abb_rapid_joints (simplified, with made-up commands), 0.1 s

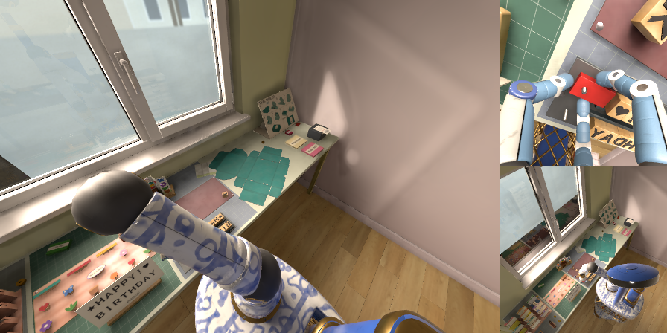R joints -38 36 -22 127 35 23 78, 397 115 781, -1 0 -100, -1 -100 0, 34, tips 0 -23 146, 23 12 146, -23 12 146. Torso joints 509. Base. Head -46 44. Camera -3 92 1537, 50 -52 -69, -72 -69 0
MoveAbsJ [-37.9,36.2,-21.8,127.2,35.2,22.7,77.5], v10, fine, tool0;
g_MoveTo 33.8;
Set_thumb [0.0,-23.0,146.1];
Set_index [22.9,12.4,146.4];
Set_middle [-22.5,12.2,146.5];
Set_torso [508.6];
Set_base [0.0,0.0,0.0];
Set_head [-46.0,44.0];

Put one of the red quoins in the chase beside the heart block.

MoveAbsJ [-39.2,35.0,-23.3,127.4,34.4,24.0,78.8], v60, fine, tool0;
g_MoveTo 43.4;
Set_thumb [0.0,-29.0,146.1];
Set_index [26.5,15.2,146.3];
Set_middle [-26.3,14.7,146.4];
